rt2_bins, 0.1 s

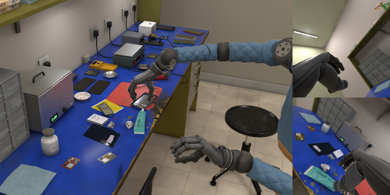R 557 -562 884, 1 0 -100, 88 -47 1, 48, tips 17 14 124, 26 79 125, 6 79 124, -15 78 121. L 638 -99 934, 90 -28 -33, -32 9 -94, 30, tips 17 -24 124, 26 -70 125, 6 -70 125, -15 -70 121. Camera 1112 643 1616, -38 -79 -48, -91 41 3

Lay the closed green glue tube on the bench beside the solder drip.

1 128 128 128 128 128 128 129 128 128 128 128 128 128 128 128 128 128 128 128 128 128 128 128 128 128 175 128 128 128 128 128 128 128 128 128 128 128 128
